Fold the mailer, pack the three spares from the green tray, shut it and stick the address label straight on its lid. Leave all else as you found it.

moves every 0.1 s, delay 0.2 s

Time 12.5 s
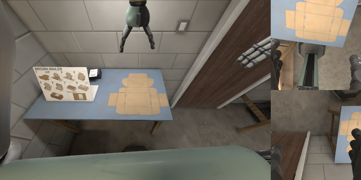C553 R627556327499600500400499495126t500425645i523574647m500574647r477574647e610485253 L503556356499600500600501505126t500576645i523426647m500426647r477426647e464492287 E497552

R499499498
R501500496500501500500
R504502494500502501500
R507504491501504501500
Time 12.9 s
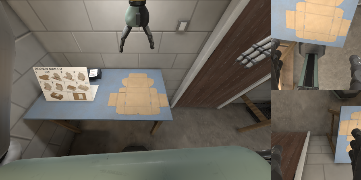C553 R627556327500600500400500495126t500425645i523574647m500574647r477574647e611486252 L502556356499600500600501505126t500576645i523426647m500426647r477426647e464492287 E497552

R510505488501505501500
R511507486501506501500
R513511483501507502500e511508489
R514515481500509503500e513510486
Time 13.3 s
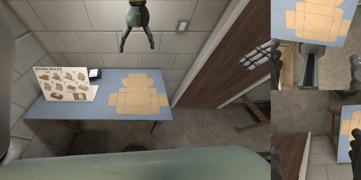C553 R631558323498600501400498501126t500425645i523574647m500574647r477574647e615488248 L502556356499600500600501505126t500576645i523426647m500426647r477426647e464492287 E497552

R514519479500510503500e517513485
R513523478500510504500e519517483
R511527478500510505500
R508531478500510506500
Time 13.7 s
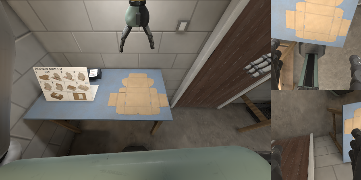C553 R638568314492600502402492516126t500425645i523574647m500574647r477574647e622494240 L502557356499600500600501505126t500576645i523426647m500426647r477426647e464492287 E497552

R503535480499510506500 L499499498
R497539482499509506500
R491542485499508507500
R485544488498507508500e520537491
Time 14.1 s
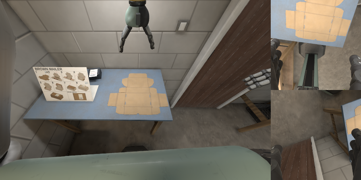C553 R639583306484599503406484531126t500425645i523574647m500574647r477574647e631506232 L502556356499600500600501505126t500576645i523426647m500426647r477426647e464492287 E497552

R479544492498506508500e519539496
R471544497498505508500e518542500
R464542501498503507500e516542506
R459539504498501507500e514543510
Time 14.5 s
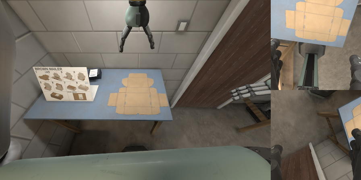C553 R630603303472596502412473540126t500425645i523574647m500574647r477574647e639523229 L502556356499600500600501505126t500576645i523426647m500426647r477426647e464492287 E497552

R453535507498499507500e512542515
R448531510499498506500e509540520
R445526511499497504500e507536524
R444520511499496503500e504531529
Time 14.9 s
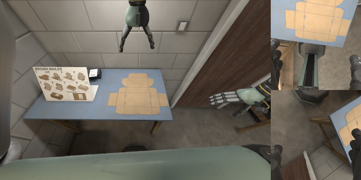C553 R613617306463593499415467541126t500425645i523574647m500574647r477574647e644540234 L502556356499600500600501505126t500576645i523426647m500426647r477426647e464492287 E497552

R444515510500494502500e501527533
R443512509501493501500
R446507507502493500500
R449504505502493499500e494513536 Le503502501
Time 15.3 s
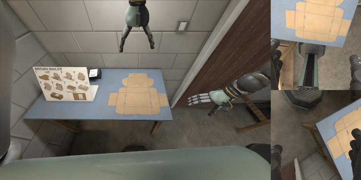C553 R587626311460592495413464533126t500425645i523574647m500574647r477574647e645552248 L502556356499600500600501505126t500576645i523426647m500426647r477426647e464492287 E497552

R453501503503493497500e493506537
R453499503504492496500e490500540
R459498501504493495500e489496538
R467497498504494495500e489495532
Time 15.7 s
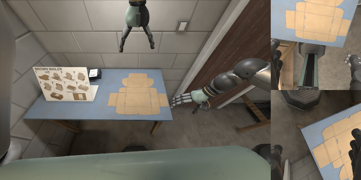C553 R568628313464593494409466524126t500425645i523574647m500574647r477574647e641556263 L502556356499600500600501505126t500576645i523426647m500426647r477426647e464492287 E497552

R473496497504494495500e488491528
R478496496505494495500e489488525
R481496496505495494500e488486524 Le503502501
R484497496504496494500e487486523
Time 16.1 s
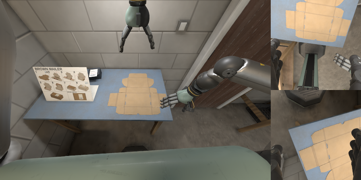C553 R556627313471596497405472513126t500425645i523574647m500574647r477574647e636552276 L503557356499600500600501505126t500576645i523426647m500426647r477426647e464492287 E497552

R488497497504496495500e488488518
R491496497504497495500e491486515
R494497497504497496500e491486511
R495497497503498496500e493488510
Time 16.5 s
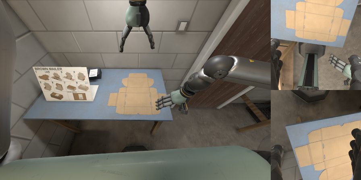C553 R550626312481598502402480505126t500425645i523574647m500574647r477574647e631546284 L503556356499600500600501505126t500576645i523426647m500426647r477426647e464492287 E497552

R496498498503499497500e493491508
R497498498502499498500e495493505
R498498498501499498500
hold
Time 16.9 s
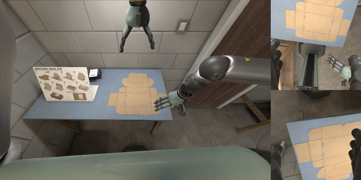C553 R549625311485599506401484502126t500425645i523574647m500574647r477574647e628541287 L503556356499600500600501505126t500576645i523426647m500426647r477426647e464492287 E497552

hold
hold
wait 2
R499498498
hold
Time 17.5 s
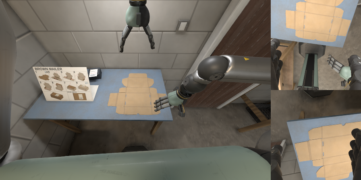C553 R548625311486599506401486501126t500425645i523574647m500574647r477574647e627541288 L503556356499600500600501505126t500576645i523426647m500426647r477426647e464492287 E497552

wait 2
Li500498499r500498499
Li500490495r500490495
Li500486493r500486493
Li500480489r500480489
Li500484491r500484491
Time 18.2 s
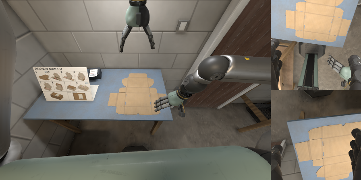C553 R549625311486599506401486501126t500425645i523574647m500574647r477574647e628541288 L503556356499600500600501505126t500576645i523419643m500426647r477419643e464492287 E497552

Li500487491r500487491
Li500491492r500491492
hold
hold
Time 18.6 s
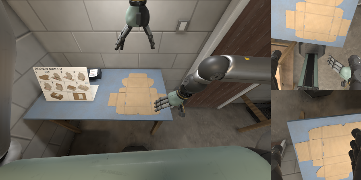C553 R549625311486599506401486501126t500425645i523574647m500574647r477574647e628541288 L503556356499600500600501505126t500576645i523401633m500426647r477401633e464492287 E497552

R499501502501500500500t500504500i500496500m500496500r500496500 L496505499500495500500t500496500m500504500
R500503508t500507500i500493500m500493500r500493500 L491514501499487500500t500493500m500508500e489503508
R501505512t500510500i500490500m500490500r500490500 L489521504499482499500t500490500m500510500e484503509
R501505514500500501500t500510500i500490500m500490500r500490500 L487522505499481499500t500489500m500510500e483505510
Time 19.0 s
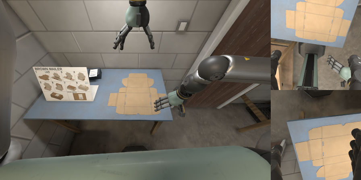C553 R548625312486599507401486501126t500427645i523571647m500571647r477571647e627541288 L502558356499600500599501511126t500574645i523398629m500428647r477398629e462492289 E497552

R501505513t500509500i500489500m500489500r500489500 L488521503499481499500t500490500m500510500e485508512
R502505513t500508500i500489500m500489500r500489500 L489521502499480499500t500492500m500511500e485510515
R501505512t500506499i500489499m500489499r500489499 L490521503499481499500t500494500m500511500
R501504513500500501500t500506499i500489499m500489499r500489499 L489522503499481499500t500494500m500511500
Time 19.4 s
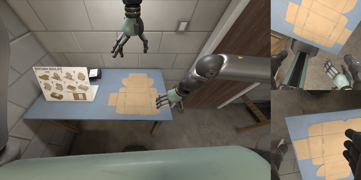C553 R550628319485599507401485501100t500439646i523557647m500557647r477557647e628543289 L497568359501600498591500542101t500561646i523398629m500443647r477398629e454495293 E497552

R501505513t500506500i500489500m500489500r500489500 L488521503498481500500t500494499m500511498e489511511
R501505513t500508499i500489500m500489500r500489500 L488521503498481500500t500493499m500511494e490510509
R501504513t500509499i500488500m500488500r500488500 L489521503499481499500t500492499m500511489
R501504512501500501500t500510500i500488500m500488500r500488500 L489521503499481499500t500492500m500511487
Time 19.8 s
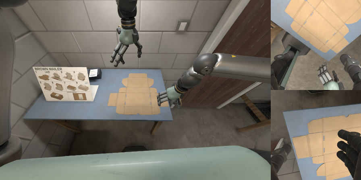C553 R551631325484598506401484501081t500445645i523544647m500544647r477544647e627544290 L493578361503600496575500566080t500554645i523398629m500456645r477398629e447499298 E497552

R501505512t500510500i500488500m500488500r500488500 L489521503499481500500t500491497m500507491
R502505513t500510500i500495500m500495500r500495500 L489521503499481500500t500491494m500504494
R501505513t500510500i500495500m500495500r500495500 L489521503499481499500t500490491m500503497
R501505513500500501500t500510500i500496500m500496500r500496500 L488522503499480499500t500491488
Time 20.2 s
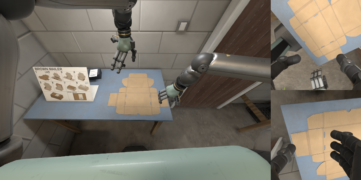C553 R551633330483598507402483501060t500454645i523532647m500532647r477532647e626545291 L489587362505600496556501583062t500546644i523398629m500467633r477398629e441506303 E497552

R501505513t500511500 L488521503499481499500t500491488
R502504512t500504500 L489520503499481500500t500490497i500501501m500509497r500501501
R502504512t500515497i500491498m500491498r500491498 L489521503499481500500t500503502i500499500m500501500r500499500
R501505513501500501500t500502500i500499500m500499500r500499500 L489522503499481499500t500502499m500499500
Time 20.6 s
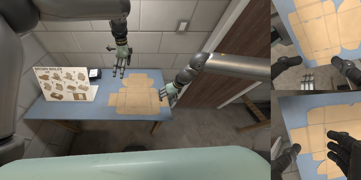C553 R552636336482598506402482501045t500465645i523528646m500528646r477528646e625547292 L485596365507600496530502595047t500534631i523398629m500469631r477398629e434513306 E497552

R501505513t500504500i500501500m500501500r500501500e494500506 L489521503499481499500t500500498m500499501
R501505513t500499501i500504501m500504501r500504501 L489521503499481499500t500498496i500501501m500497500r500501501
R501504513 L489521503499481500500
R501505512500500501500 L489521503499481500500m500498500
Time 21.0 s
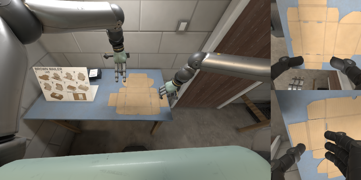C553 R553639343481598507402481501038t500470645i523527646m500527646r477527646e623547294 L480607367510599496497504600044t500533630i523397629m500471630r477397629e428521309 E497552

R501505513 L490521503499481499500
R502505513 L490521503499481499500
R501504513 L489521503499481499500
R501504513500500501500 L489521503499481499500
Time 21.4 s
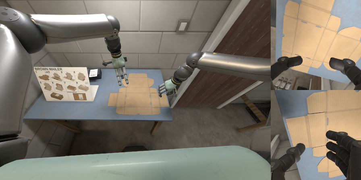C553 R554641348480598507402480501039t500470645i523528647m500528647r477528647e621548297 L477615369511599497472506596045t500532629i523397629m500470630r477397629e423528311 E497552

R501505512 L488521503499481499500
R502505513 L489522503499481500500
R502505513501500500500 L489521503499481500500
R501504513501500501500 L490521503499481499500
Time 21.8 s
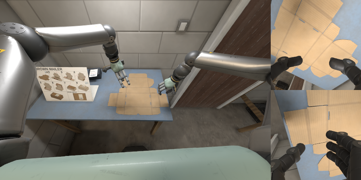C553 R555644355479598506402479501039t500470645i523528647m500528647r477528647e619550299 L472626371513599499443508582045t500532629i523397629m500470630r477397629e419536312 E497552

R501505513 L489521503499481499500
R501504513 L489521503499481499500
R502505513 L489521503499480499500
R501505513500500501500 L489521503499480500500
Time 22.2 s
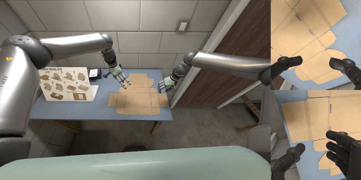C553 R556646360478597507402478501039t500470645i523528647m500528647r477528647e617551301 L468634373514599501425510565045t500532629i523397629m500470630r477397629e416543312 E497552

R501505512e491500509 L489521503499481500500
R502504513 L490521503499482499500
R502504513 L490521503499481499500
R501505513 L490521503499480499500
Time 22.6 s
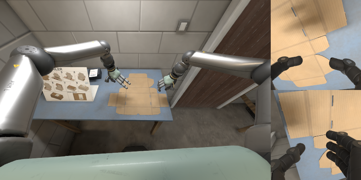C553 R557649367477597507403477501039t500470645i523528647m500528647r477528647e613552304 L463645375515599503408512537045t500532629i523397629m500470630r477397629e414551312 E497552

R501505512501500501500 L490521503499481500500
R502505513 L489521503499481500500
R501503509 L493515502500486500500
R500500503500500500500
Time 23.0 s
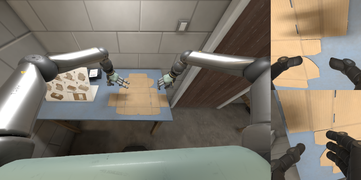C553 R558652373476597507403476500039t500470645i523528647m500528647r477528647e610553307 L459655377514599505401514508045t500532629i523397629m500470630r477397629e413558312 E497552

L499500499
hold
hold
hold
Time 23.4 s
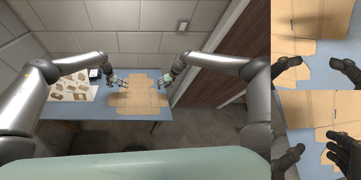C553 R558652374476597507403476500039t500470645i523528647m500528647r477528647e609554307 L459656377514599507401514503045t500532629i523397629m500470630r477397629e413560312 E497552

hold
L499498497
hold
hold
hold
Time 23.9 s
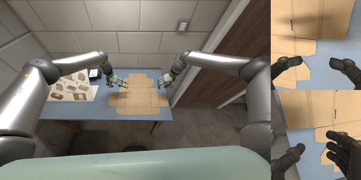C553 R558652374476597507403476500039t500470645i523528647m500528647r477528647e609554307 L458656377514599507401514503045t500532629i523397629m500470630r477397629e412559311 E497552

R500501499 L500501499
R499512501 L500512501
R499524504 L499524503
R498533506 L498535505
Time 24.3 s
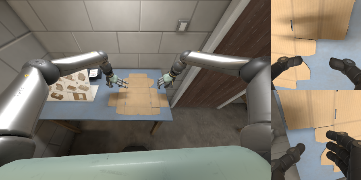C553 R558654375476597507403476500039t500470645i523528647m500528647r477528647e608555308 L459658378514599507401514503045t500532629i523397629m500470630r477397629e413561312 E497552

R498536507 L499537506
R499533504 L499533502e520519503
R500524501 L499524500501499500500
R500518498 L499518498
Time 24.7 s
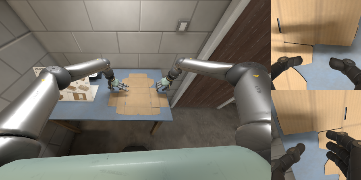C553 R557670377476597507403476500039t500470645i523528647m500528647r477528647e602563311 L458674379514599506401514503045t500532629i523397629m500470630r477397629e420569312 E497552

R499515496e492507503 L499515495
R499509488 L499509488
R498506478 L499505478
R499506470 L499504471
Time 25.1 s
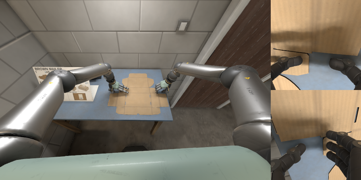C553 R557674377476597508403476500037t500472644i523528647m500528647r477528647e602565311 L458679379514599507401513502044t500531628i523397629m500470630r477397629e421572312 E497552

R500505466t500496502 L499503467t500502502
R500505465 L499503466499500499500t500502503
R499504465t500493502 L499503466t500503503
R499504465t500492503 L499504467t500503504
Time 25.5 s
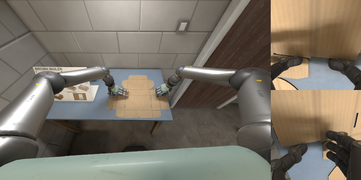C553 R557674364477597508403477500034t500475643i523528647m500528647r477528647e611565306 L458679366513599507401513503043t500530627i523397629m500470630r477397629e409572309 E497552

R500505465t500491503 L498504466e481501491
R500505465t500490503 L498504465t500504504
R500505465 L499504466
R500506464t500490502e512501488 L499505465t500505504
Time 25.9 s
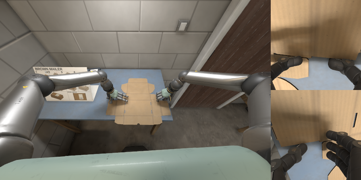C553 R557674353477597509403477500036t500474644i523528647m500528647r477528647e618565300 L458679355513599508401513503043t500530628i523397629m500470630r477397629e400571305 E497552

R500506465t500489502e512499488 L499505466
R500506466 L498505468t500505504
R500504470t500489502 L499503472t500505504
R499494478498501503500 L503493482498500500500t500506504
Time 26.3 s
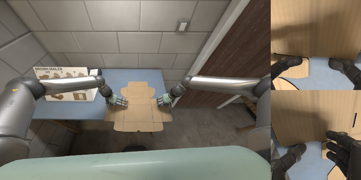C553 R557674341477597509403477500038t500472644i523528647m500528647r477528647e623563295 L458678343513599508401513503044t500531628i523397629m500470630r477397629e393571301 E497552

R496483484499503505500 L510483490498500502500
R490481480501506509500t500496501 L526481490498500506500t500502501e527491519
R485487467502509513500t500504499 L539487483496499509500t500498498e545494527
R483492461502511515500t500507499 L542495479496499510500t500497497
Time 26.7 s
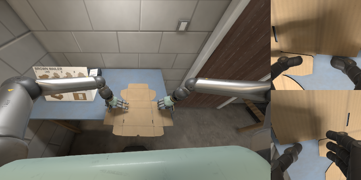C553 R554668330469594510405468506047t500463646i523528647m500528647r477528647e630562287 L466673335508600504400508502049t500536632i523397629m500470630r477397629e397569303 E497552

R482492460502512516500 L538499482497500510500
R481492460503511516500t500505499 L522508489498500506500
R480492461503511515500 L506516496499500502500t500499499
R478492460502511515500 L498519498
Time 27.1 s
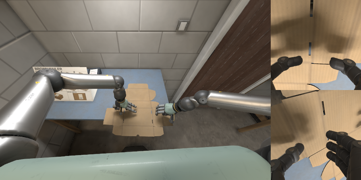C553 R545665314450584520418447520040t500469645i523528647m500528647r477528647e637565271 L477675329496600500400496501046t500533629i523397629m500470630r477397629e415570312 E497552

R479493461502511515500 L498516499
R480495458503511515500 L499509499
R480497458504511515500
R480502459505511514500e497520497 Lm500500503
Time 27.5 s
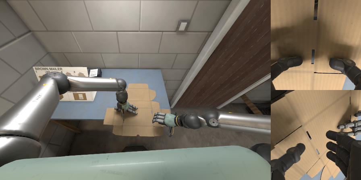C553 R537662299439573530433432529039t500470645i523528647m500528647r477528647e642567258 L478679330498600500400498502045t500532628i523396628m500470628r477396628e416574312 E497552

R479507457505511512500e492533505 Lt500500501
R481510461505509509500e487543503 Lm500499504
R485510467505508507500e487543495 L498506499
R491506480e491528493 Lm500498504
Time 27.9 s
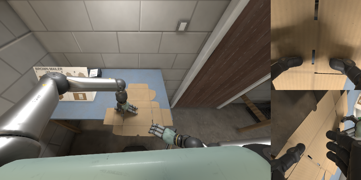C553 R528665280433559545451419533039t500470645i523528647m500528647r477528647e639579258 L478679330499600500400499502044t500532628i523396628m500471629r477396628e416574312 E497552

R496502493502502502500 Li500501500
Lm500497505
Lt500499501r500502501
Li500502501
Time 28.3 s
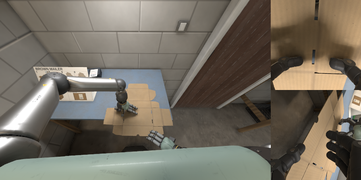C553 R527666277433556549455417532039t500470645i523528647m500528647r477528647e637587256 L478679330498600500400498502044t500533629i523397628m500471629r477396628e416574312 E497552

Lm500496505r500501500
R499499501 Li500503502m500495506r500502501
Li500502502m500494506r500500499
Lr500499499
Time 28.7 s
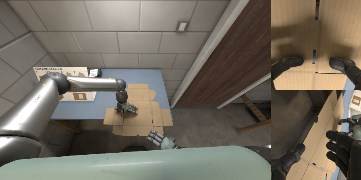C553 R527666277433556549455417532039t500470645i523528647m500528647r477528647e637587256 L478679330498600500400498502043t500532629i523398629m500472629r477397628e416574312 E497552

Lm500493506
Li500501501m500492506
Li500501502m500492506
R499507501 L497508499m500491506r500499500
R497519503e495512499 L497511499
R494523507 L497513499i500501501m500490506r500502503
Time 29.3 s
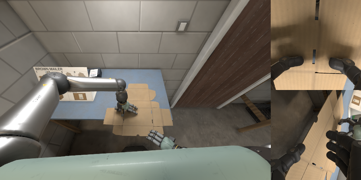C553 R527667277433556549455417532039t500470645i523528647m500528647r477528647e637587257 L478679330498600500400498502043t500531629i523397629m500471629r477396627e416574312 E497552

R490520512 Li500501500m500490507r500503502
R488512519 Lt500501501i500501501r500501501
R486505522 Lm500489507r500502502
R488496517 Lm500489508
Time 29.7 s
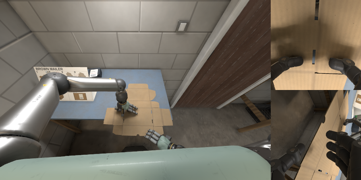C553 R522676284433555549455417532039t500470645i523528647m500528647r477528647e633594259 L478679331499600500400499502043t500531628i523397628m500471629r477396627e416574312 E497552

R493487509 Lm500488508
R498480503 Lt500501502i500500499
R499476503 Lm500487509
R497476507498498498500 Li500500499r500502502
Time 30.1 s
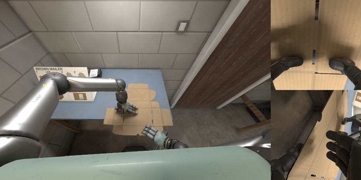C553 R520670287433556549455417532041t500468645i523528647m500528647r477528647e633593261 L478679331499600501400499502043t500532628i523397629m500471629r477396628e416574312 E497552

R494476512496493495500t500504500 Li500500501m500486509
R489477517495489492500 Lt500501502i500499500m500485509r500502502
R485481521493488490500t500507499 Li500499499
R485485525494488489500t500508499 Lt500502502i500501500m500484509
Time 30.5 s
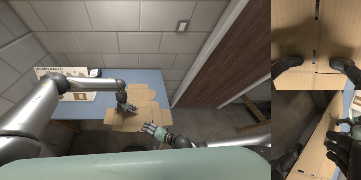C553 R517662292433563538445423532044t500465646i523528647m500528647r477528647e635585264 L478679331499600500400499502043t500532629i523396628m500471629r477397629e415574312 E497552

R488490529495488489500t500509498e487483543 Li500500499r500503502
R493496530496488490500t500510498e484484542 Li500501500
R497502530497488490500t500509498e483486538 Li500500499m500483509r500502501
R501507527497490491500t500508498
